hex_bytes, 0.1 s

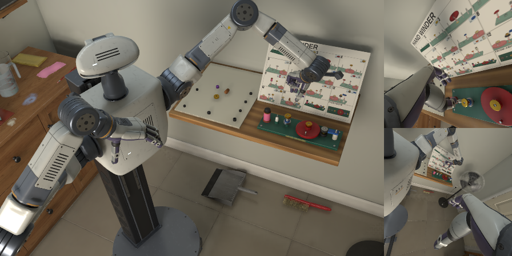R -219 729 678, -1 100 0, 83 0 56, 96, tips 15 -12 123, 21 106 124, 4 106 125, -13 107 122, -28 104 102. L 334 1022 1201, -24 97 -3, 1 -3 -100, 42, tips 15 -20 124, 24 -78 126, 6 -77 125, -10 -40 66, -21 -39 60. Base. Camera 1186, -6 70 71, 100 9 0

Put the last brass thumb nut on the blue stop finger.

80080080080080080000080080080080080080080080080080080080080080080073272683281078681E9EE8007F3800800800800800827800800800800800800800800800800
